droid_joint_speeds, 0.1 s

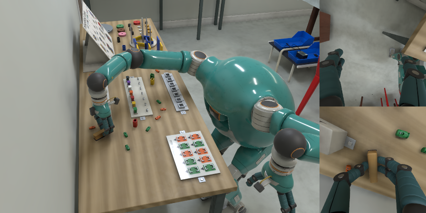R joints 136 48 -79 62 -80 99 122, 653 -122 828, 0 0 -100, -21 98 0, 17, tips 0 -17 146, 12 17 148, -12 17 147. L joints 133 123 -69 105 -69 115 -73, 375 494 915, -1 0 -100, 0 -100 0, 126, tips 0 75 145, 12 -74 147, -12 -74 147. Torso joints 229. Base. Camera 883 767 1640, -38 -69 -61, -87 49 0

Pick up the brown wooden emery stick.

[0.00, 0.00, 0.00, 0.00, 0.00, 0.00, 0.00, 0.99, 0.000, 0.081, -0.027, 0.000, -0.062, -0.018, 0.000, -0.035, -0.017, 0.00, 0.00, 0.00, 0.00, 0.00, 0.00, 0.00, 0.00, 0.000, 0.000, 0.000, 0.000, 0.000, 0.000, 0.000, 0.000, 0.000, 0.000, 0.000, 0.000, 0.00]
